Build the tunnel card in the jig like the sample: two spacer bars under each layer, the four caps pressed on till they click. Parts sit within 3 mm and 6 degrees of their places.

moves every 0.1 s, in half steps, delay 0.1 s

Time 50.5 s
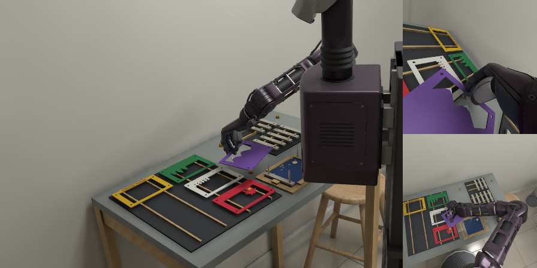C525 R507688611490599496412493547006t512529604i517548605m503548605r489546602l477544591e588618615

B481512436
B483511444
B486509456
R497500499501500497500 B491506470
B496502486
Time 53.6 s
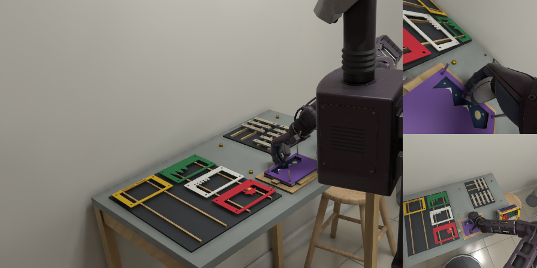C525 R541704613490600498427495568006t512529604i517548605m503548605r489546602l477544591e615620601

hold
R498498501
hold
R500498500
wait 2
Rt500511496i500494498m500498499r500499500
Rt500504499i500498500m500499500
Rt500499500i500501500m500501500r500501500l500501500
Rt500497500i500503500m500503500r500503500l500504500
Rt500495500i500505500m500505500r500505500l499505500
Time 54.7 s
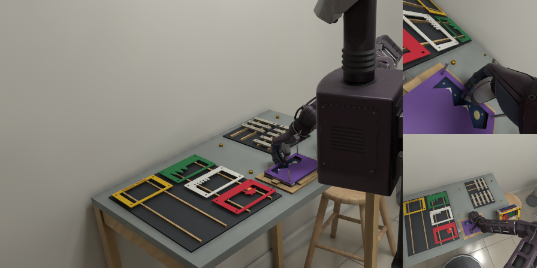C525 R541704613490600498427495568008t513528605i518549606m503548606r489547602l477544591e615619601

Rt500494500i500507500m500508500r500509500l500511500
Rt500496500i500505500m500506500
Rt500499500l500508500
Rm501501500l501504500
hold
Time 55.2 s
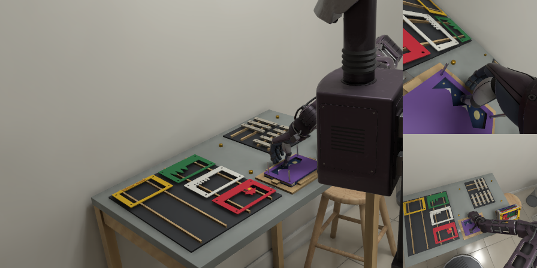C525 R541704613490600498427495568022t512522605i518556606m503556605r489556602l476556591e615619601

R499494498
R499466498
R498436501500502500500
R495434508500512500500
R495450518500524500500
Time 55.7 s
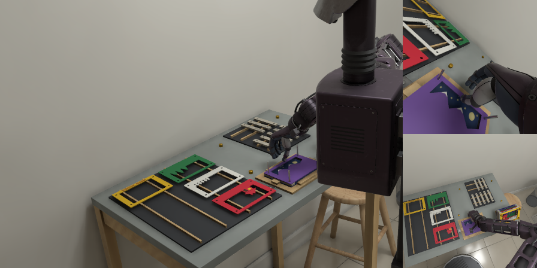C525 R541697614490600498427495568021t513523605i518557606m504557605r489556602l477558591e619618599

R491472527499532498500
R490490533499536498500
R490500535501538497500
R491502534501540497500
R492500532500540500500
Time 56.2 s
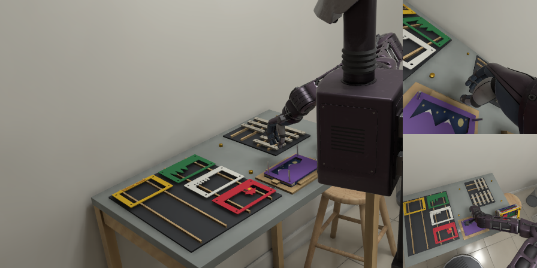C525 R539691621491600500449496586021t513523605i518557606m504557605r489556602l477558591e616618601

R493500529500538500500
R493502529501538497500
R493504529501538497500
R491504530499538498500
R493502529499538498500
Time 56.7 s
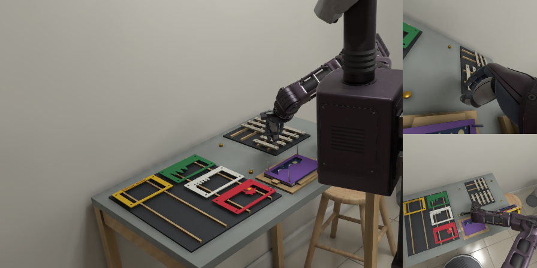C525 R538691629492600502483497598021t513523605i518557606m504557605r489556602l477558591e606618605

R493502529500538500500
R491502527500538500500
R493504526499538498500
R493504529499538498500
R494504530499538498500
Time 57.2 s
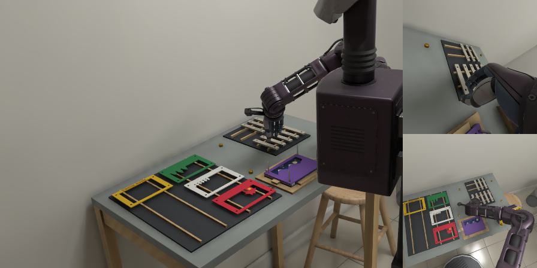C525 R536692637494600503518498598021t513523605i518557606m504557605r489556602l477558591e595619607

R493504529500540500500
R493506529500540500500e446496502
R494506530500538500500e441488501
R492504532500538500500
R492508532499538498500e439506494
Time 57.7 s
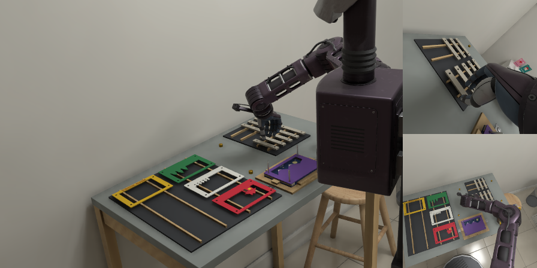C525 R534694646495600504551499586021t513523605i518557606m504557605r489556602l477558591e582618607

R494516530499538498500e437514491
R493518529500534500500e442518488
R495514515500522500500
hold
hold
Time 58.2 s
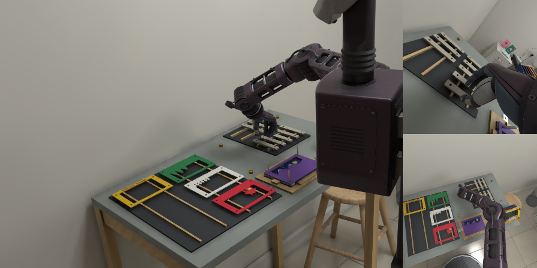C525 R532698654497600504575500566021t513523605i518557606m504557605r489556602l477558591e567622605

hold
hold
R503514501501500502500
R506530501
R504534499
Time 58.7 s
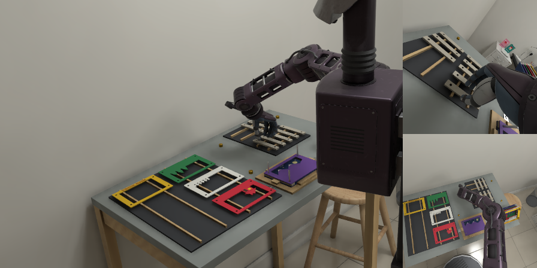C525 R532699654497600504575500566021t513523605i518557606m504557605r489556602l477558591e567622605

R502528499
R501516497
hold
R501500497
hold
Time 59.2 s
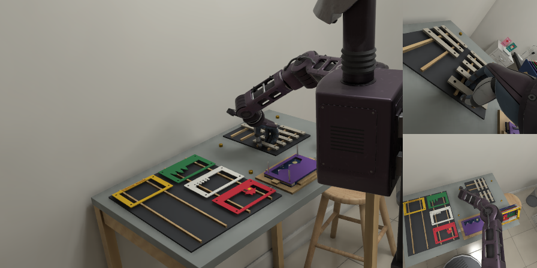C525 R533705654496600504575500566021t513523605i518557606m504556605r489556602l477558591e565626604

Rt500506500i500493500m500495500r500495500l500496500
hold
Rt500506500i500493500m500495500r500495500l500495500
Rt500501500i500498499m500495500r500495500l500496500
Rt500506498i500496498m500500499r500493500l500493500
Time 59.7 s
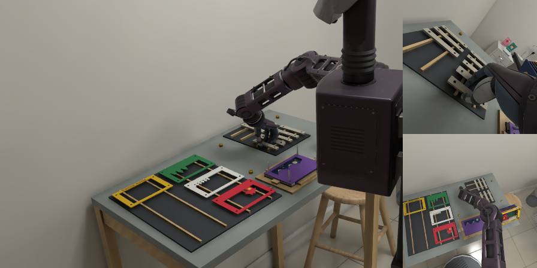C525 R533705654497600504575500566013t512526605i518551606m504552606r489552602l477553591e565626604

Rt501511496i500494498m500500499r500496500
R501496497t501514495i500493498m500500499r500499499
R508474497m500498499r501498499
R521448499500498500500t500512497
R545436499500494500500t500511497i499492497r501498499
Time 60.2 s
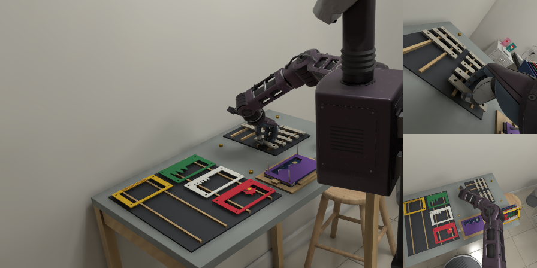C525 R534702654496600504575500566012t513527604i518552606m504551605r489550603l477547591e567625605

R568438498500492500500
R581444500500490500500e599458509
R584448500500488500500
R581450500500490500500
R574456500499492498500
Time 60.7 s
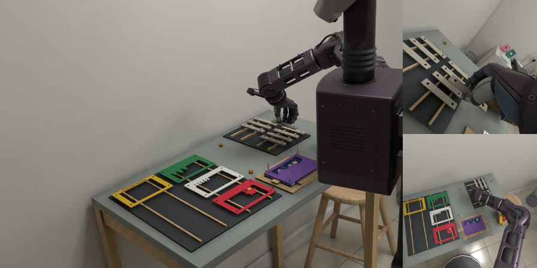C525 R552687655496600504569500573012t513527605i518551605m504551605r490549602l477547591e590614607

R545472499
R515490497
hold
hold
hold
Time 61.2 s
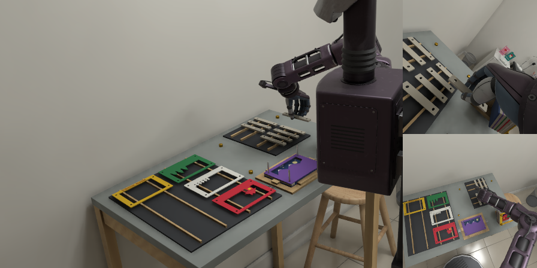C525 R560683654496600503567500574012t513527605i518551605m504551605r490549602l477547591e602613606

B495507500
B487519500
Re499496498 B478532500
R500490488503500501500 B472541501
Rt499511496i500493498 B469546501
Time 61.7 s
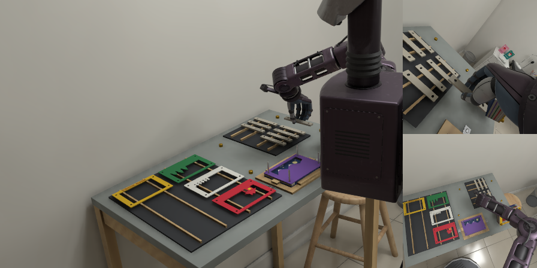C525 R561683644497600503567500574012t513527605i518551605m504551605r490549602l477547591e603613597

B469545500
B473539500
R501502502 B480529500
B488517500
hold
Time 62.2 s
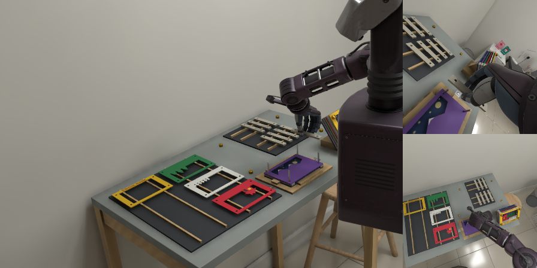C525 R562682618496600504567499574012t513527604i518551606m504551605r490550602l477547591e603613571

hold
hold
hold
hold
hold
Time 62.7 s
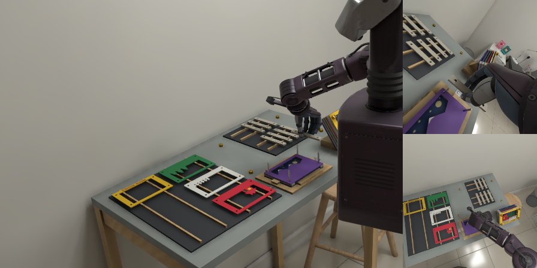C525 R562683618496600504567500574012t513527604i518551606m504551605r490550602l477547591e604613569

hold
hold
R502518499
R501536497
R501542497
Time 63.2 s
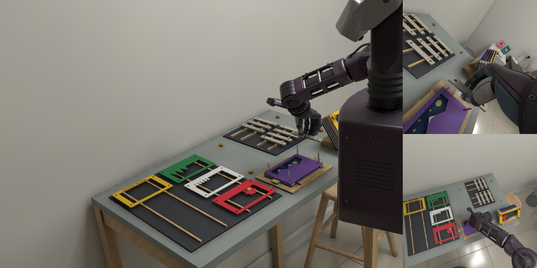C525 R562685618496600504567500574012t513527604i518551606m504551605r490550602l477547591e603613569

R501536497
R502522499
hold
hold
hold
hold
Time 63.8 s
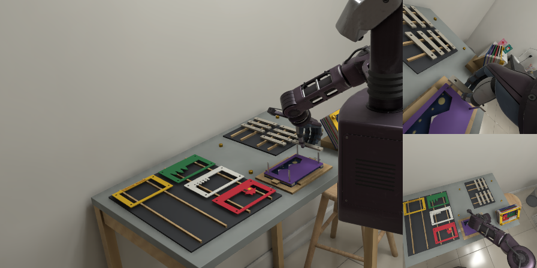C525 R563692618496600504567500574012t513527604i518551606m504551605r490550602l477547591e601615570

R501504497502504499500
R499510496502510496500
R499512496502508496500
R501512497
hold
hold
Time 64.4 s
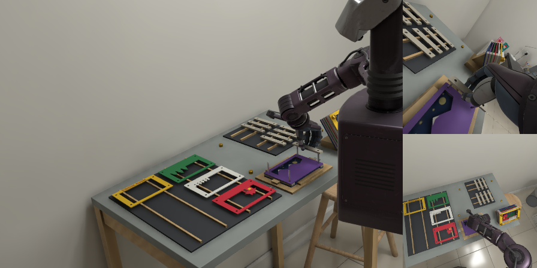C525 R563694618499600505570497571012t513527604i518551606m504551605r490550602l477547591e598616570

hold
hold
hold
R499516498
R499534498
R499542498
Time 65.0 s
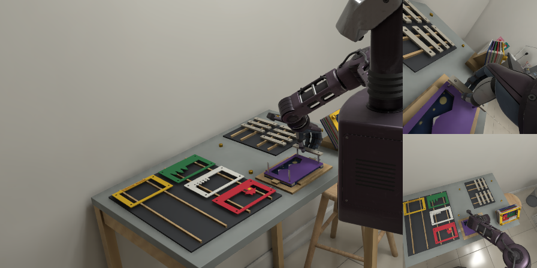C525 R563697618498600505570497571012t513527604i518551606m504551605r490550602l477547591e597617570

R499536498
R501522497
R501506497t499510497r500497498
hold
hold
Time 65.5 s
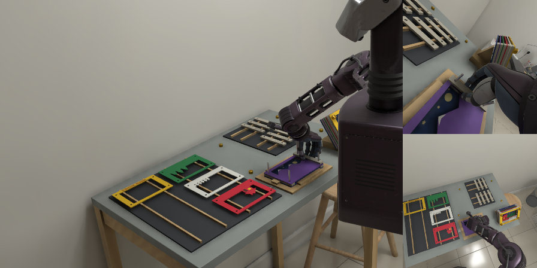C525 R563703618498600505570497571012t513527604i518551606m504551605r490550602l477547591e594620570

Rt499508499i499495499r500499499
Rt500503500i500498500m500499500r500499500
Rt500499500i500501500m500501500r500501500l500501500
Rt500497499i500503499m500503500r500503500l500504500
Rt500496500m500504500r500504500
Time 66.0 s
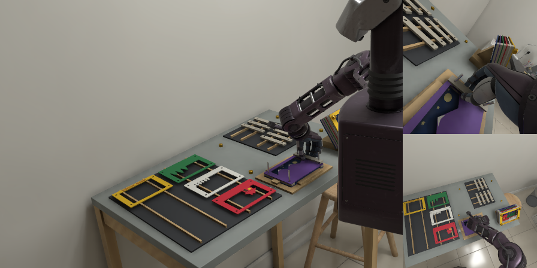C525 R563703618498600505570498571014t513526605i518553606m504552605r489551602l477548591e594620570

Rt500497500i500502500
Rm500501500r500501500
Rt499497500
R499494498t499497500
R499468498t499497500e512480500
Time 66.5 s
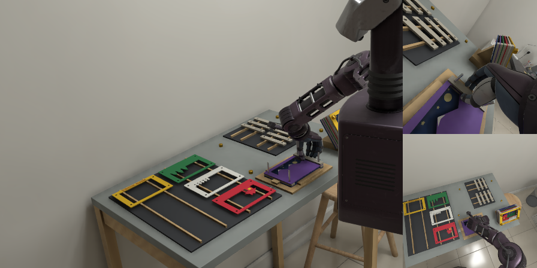C525 R563703618498600505570498571018t513524604i518555606m504555605r489554602l477551591e594620570

R499436498i500502500r500502500l500506500
R501416497t500500501i500501499r500503500l500507500
R501414497m500501500e536472496
R501444497t500501500
R499478498
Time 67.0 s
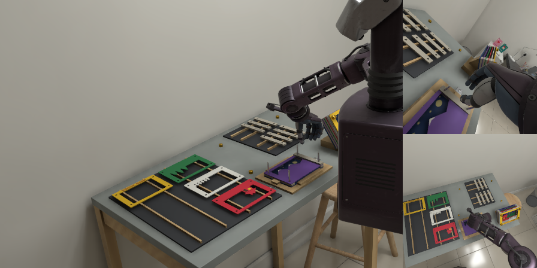C525 R563686618498600505570498571021t513522605i518556605m504556605r489556602l477558591e600614570

hold
hold
hold
B500496502
B501489505
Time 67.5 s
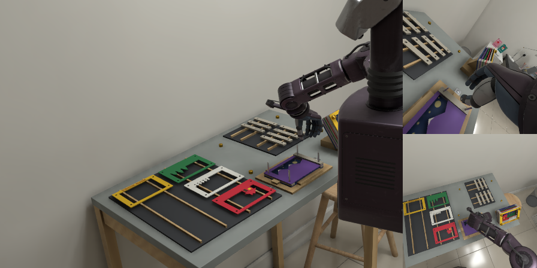C525 R563685618498600505570497571021t513523604i518556605m504556605r489557602l477558591e601613570

B502480509
B502472512
B503465516
B503460519
B504454522
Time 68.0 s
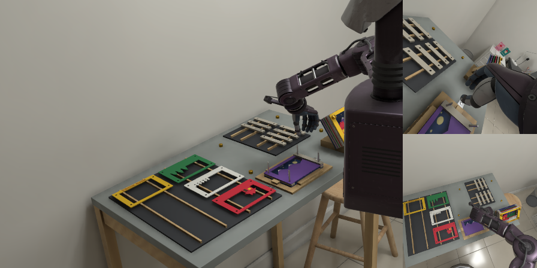C525 R562685629498600505567497574021t513523604i518556605m504556605r489557602l477558591e602613581

B504449524
B505445525
B505444526
B506442527
B506441528
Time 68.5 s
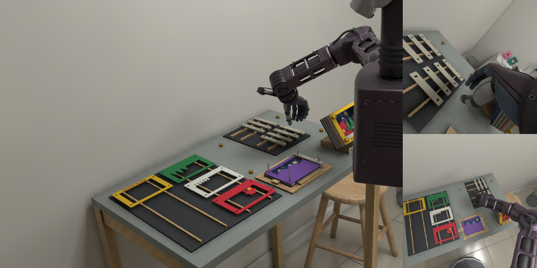C525 R557685653498600505560498580021t513523604i518556605m504556605r489557602l477558591e602613607

B505441527
B505444526
B505447525
B505451523
B504457520
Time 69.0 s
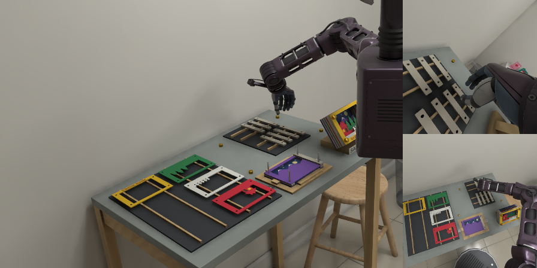C525 R550685677497600504551498586021t513523604i518556605m504556605r489557602l477558591e599613637

B503462518
B502468515
B502476511
B501484507
B500492504
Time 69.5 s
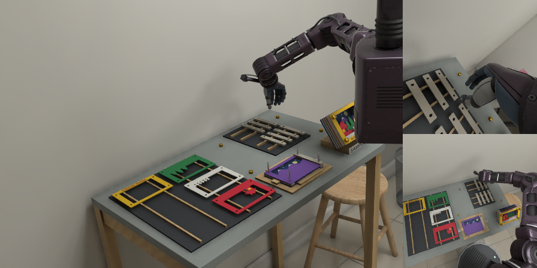C525 R545685691497600504547498588021t513523604i518556605m504556605r489557602l477558591e596613655

hold
hold
hold
hold
R496502499500502500500
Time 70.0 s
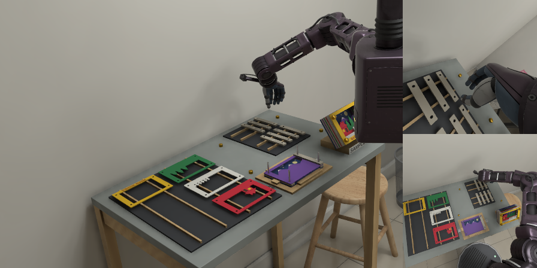C525 R544685691497600504546497589021t513523604i518556605m504556605r489557602l477558591e595613656

R474512497500512500500
R449524496500524500500
R434534494498532501500e390518473
R431538493499536502500e391528463
R436542494501536502500e394546451
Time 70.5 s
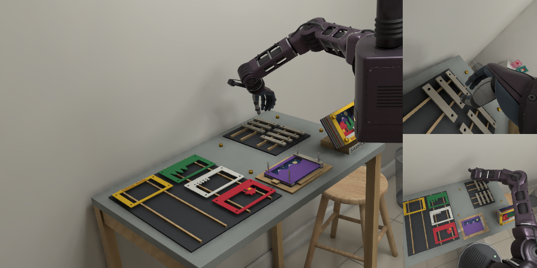C525 R534691691498600504562499579021t513523604i518556605m504556605r489557602l477558591e580615653

R448544494501532502500e405558446
R470528496501518502500
R491508498
hold
hold
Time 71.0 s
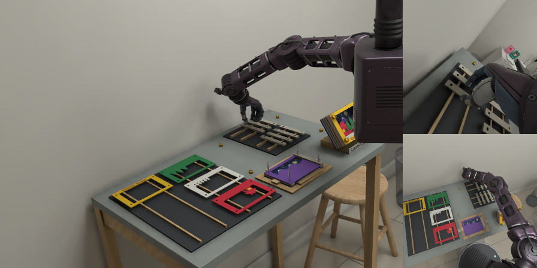C525 R524698690497600504575499566021t513523604i518556605m504556605r489557602l477558591e562624643

hold
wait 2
R503496497
hold
R501498498500502500500
hold
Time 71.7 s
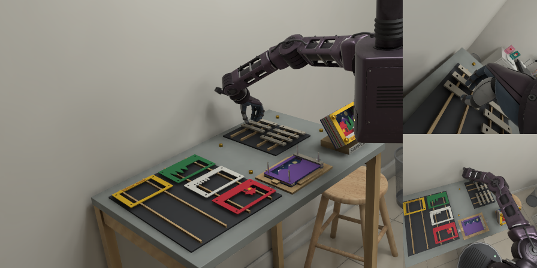C525 R525698690497600504575499566021t513523604i518556605m504556605r489557602l477558591e562624644

hold
R503514497
R505530496501500502500
R503536497
R501528498
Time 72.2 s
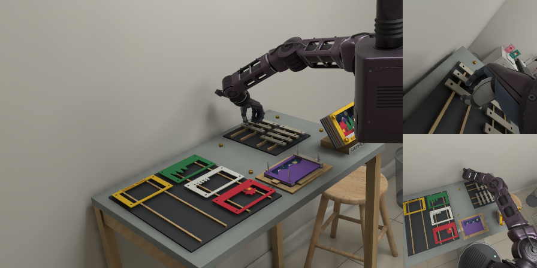C525 R525701690497600504575500566021t513523604i518556605m504556605r489557602l477558591e561626643

R501516496
hold
Rm500500501
hold
Rm499500501
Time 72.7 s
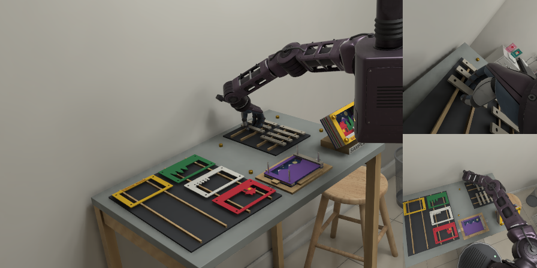C525 R525705690497600504575500566021t513523604i518556605m504556605r489557602l477558591e560630641

hold
hold
hold
Rt500504501i500497501m500495500r500496500l500495500
hold
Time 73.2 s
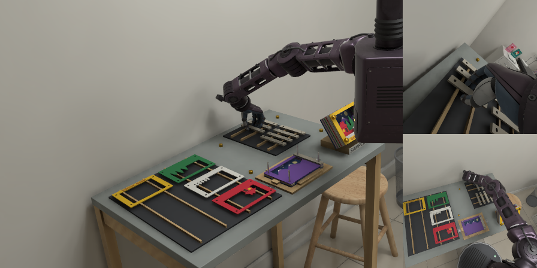C525 R525705690497600505575500566021t513523604i518556605m503556606r489557602l477558591e560630641

Rt500505500i500496500m500494500r500496500
Rt500502500i500494500m500499500r500496500l500496500
Ri500494500r500496500l500496500
Rt500504499i500499499m500498499r500493500l500494500
Rt500509497i499498498m500497499
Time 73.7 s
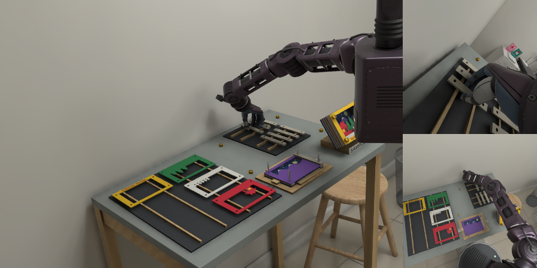C525 R525705690497600504575500566013t513525605i518551606m503551606r489550602l477551591e560630641

Rt501514496i499496498m500496499r500499500
R501496498500498500500i500494498r501499500
R502480491500492500500
R503464482500484500500i500493498r500498499
R507466467500474500500t499511496r500497499
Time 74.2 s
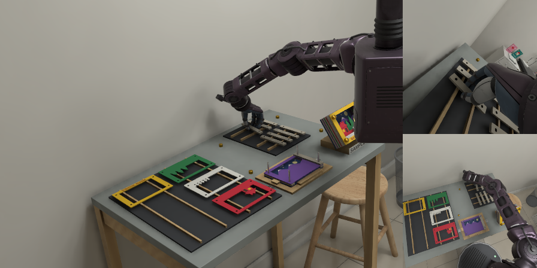C525 R525704689497600504574500567012t514527605i518552605m503550606r490548603l477547591e562628643

R508478456500466500500
R507486452500464500500
R508488454500464500500e535474519
R508490454498462501500e530476516
R508492454498462501500
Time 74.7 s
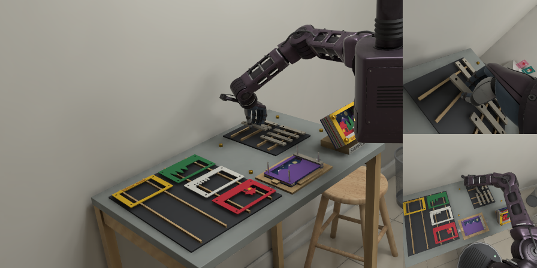C525 R526698680495600504552499586011t514527604i518552605m503550606r489548603l477547591e573618650

R508492456499462498500
R507492458500462500500
R505494459500462500500
R505494459500464500500
R505494461500464500500
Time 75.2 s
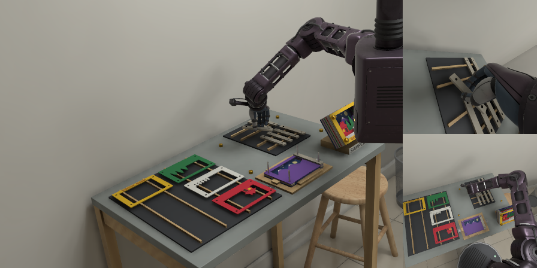C525 R528697668495600501519500598011t514527604i518552605m503550606r489548603l477547591e581615653

R505494461500462500500
R506496463499462498500
R505496461498462499500
R505496461498464501500
R506496463500464500500t498511497i500494498r501497499e537510506
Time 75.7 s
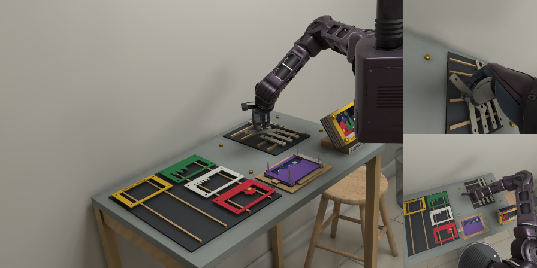C525 R529696659495600499484500599011t514527604i518552605m503550606r489548603l477547591e587614655

R506494463500462500500e537512506
R506496463500462500500e530508504
R506496463500462500500e532508503
R506496463500462500500e530510502
R504494463500464500500
